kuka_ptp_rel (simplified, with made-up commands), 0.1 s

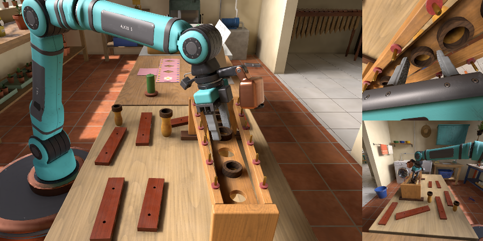R joints 35 15 83 0 64 0, 733 -463 151, 26 -18 -95, 57 82 0, 59. Camera 581 -1050 506, 7 87 -48, 100 -8 0

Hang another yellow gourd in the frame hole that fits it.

PTP_REL {A1 -0.05, A2 -0.57, A3 -0.85, A4 -0.01, A5 1.42, A6 0.05}
